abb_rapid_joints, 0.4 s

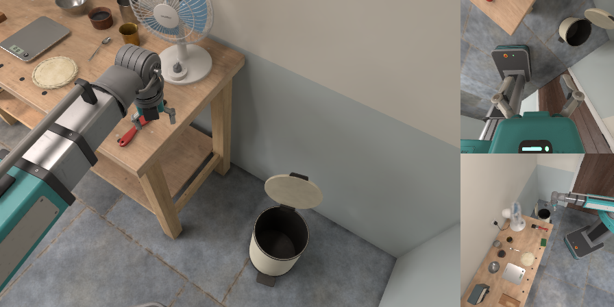R joints 37 53 75 0 -90 -38, 536 -366 1111, 0 0 -100, 2 -100 0, 70. Torso joints 806. Camera 25 -440 1769, 51 -11 -85, -20 -98 1
MoveAbsJ [36.9,53.1,75.5,-0.1,-90.0,-38.2], vmax, fine, tool0;
g_MoveTo 69.8;
Set_torso [806.4];

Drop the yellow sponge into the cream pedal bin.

MoveAbsJ [29.1,59.7,81.7,-0.1,-89.9,-44.5], vmax, fine, tool0;
